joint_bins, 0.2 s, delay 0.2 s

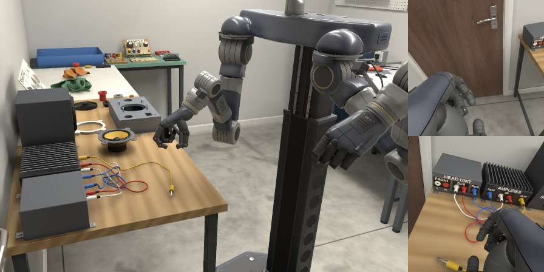R joints -26 12 -3 124 -23 -99 58, 433 -81 131, 20 30 -93, 84 -54 1, 14, tips 17 27 106, 17 67 108, 6 44 74, -10 40 66, -21 39 60. L joints 90 58 -38 104 88 -106 8, 358 403 270, 0 -43 -90, -100 0 0, 12, tips 17 -28 106, 17 -66 108, 6 -43 74, -10 -40 66, -21 -40 60. Torso joints 627. Base. Camera 994 819 613, -56 -74 -38, -80 60 3

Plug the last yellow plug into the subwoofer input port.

129 115 128 125 129 143 133 36 128 128 128 128 128 128 128 128 128 128 128 128 128 128 128 128 128 128 128 128 128 128 33 128 128 128 128 128 128 128 128 128 128 128 128 128 128 128 128 128 128 128
